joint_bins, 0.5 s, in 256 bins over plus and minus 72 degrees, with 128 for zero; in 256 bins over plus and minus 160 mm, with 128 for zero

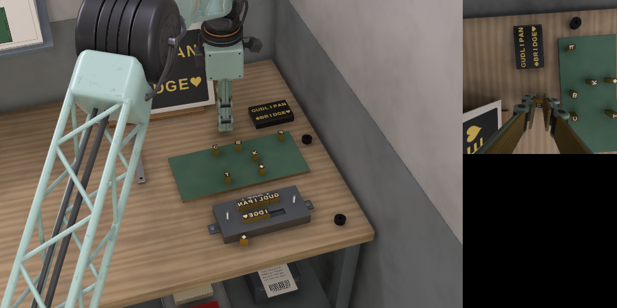R joints -21 54 64 0 61 69, 954 352 41, 0 0 -100, -74 -67 0, 15. Torso joints 17. Base. Camera 30 -366 1077, 57 43 -70, 59 -81 -1

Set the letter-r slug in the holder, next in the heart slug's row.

132 116 143 128 124 120 0 128 128 128 128
